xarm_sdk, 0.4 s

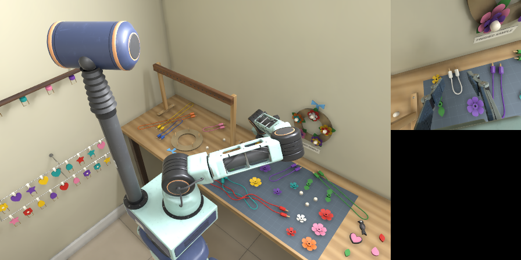R 655 32 99, 50 2 -87, 2 -100 -1, 67. Base. Camera -325 -507 1123, 51 57 -65, 71 -70 -7
arm.set_servo_cartesian([655.1, 32.4, 99.0, -179.5, -29.7, 0.8])
arm.set_gripper_position(413)
base.move(0.0, 0.0, 0.0)

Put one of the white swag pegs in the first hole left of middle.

arm.set_servo_cartesian([698.8, 25.0, 51.3, -179.8, -22.5, 0.9])
arm.set_gripper_position(129)
